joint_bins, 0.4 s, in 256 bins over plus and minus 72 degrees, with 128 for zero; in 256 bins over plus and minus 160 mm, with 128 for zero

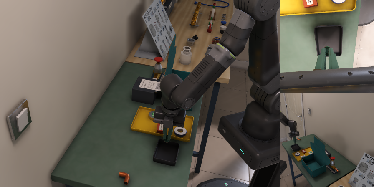R joints -2 35 104 0 42 127, 465 -53 101, 0 0 -100, -82 57 0, 6. Torso joints 524. Base. Camera 902 676 887, -32 -75 -58, -93 37 4

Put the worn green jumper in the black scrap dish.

126 133 130 128 121 130 0 128 128 128 128
